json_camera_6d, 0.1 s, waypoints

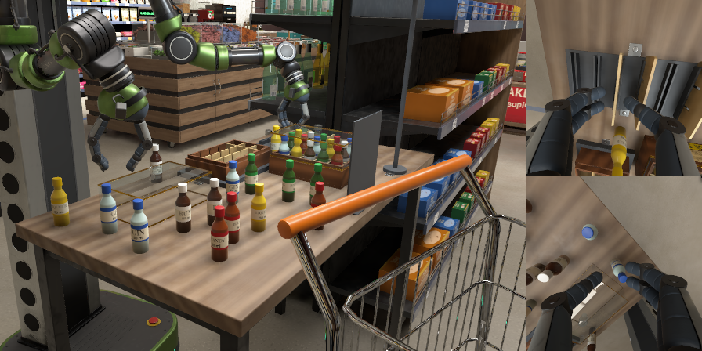R -281 -26 918, -17 95 27, -94 -7 -34, 32, tips 0 -25 146, 12 24 147, -12 24 147. L 98 -174 1638, -13 92 38, 83 31 -46, 25, tips 0 22 145, 12 -21 147, -12 -21 146. Base. Camera 1283, 3 -95 -32
{"right": {"position": [-0.281, -0.026, 0.918], "rotation": [0.305, 0.309, -0.901, -0.937, -0.074, -0.342], "gripper": 0.032, "thumb": [0.000, -0.025, 0.146], "index": [0.012, 0.024, 0.147], "middle": [-0.012, 0.024, 0.147]}, "left": {"position": [0.098, -0.174, 1.638], "rotation": [0.540, -0.254, 0.802, 0.831, 0.308, -0.462], "gripper": 0.025, "thumb": [0.000, 0.022, 0.145], "index": [0.012, -0.021, 0.147], "middle": [-0.012, -0.021, 0.146]}, "base": [0.000, 0.000, 0.000]}

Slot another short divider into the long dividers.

{"right": {"position": [-0.281, -0.026, 0.918], "rotation": [0.305, 0.309, -0.901, -0.937, -0.075, -0.343], "gripper": 0.032, "thumb": [0.000, -0.025, 0.146], "index": [0.012, 0.024, 0.147], "middle": [-0.012, 0.024, 0.147]}, "left": {"position": [0.098, -0.171, 1.640], "rotation": [0.552, -0.252, 0.795, 0.823, 0.315, -0.472], "gripper": 0.023, "thumb": [0.000, 0.020, 0.145], "index": [0.012, -0.018, 0.147], "middle": [-0.012, -0.019, 0.146]}, "base": [0.000, 0.000, 0.001]}
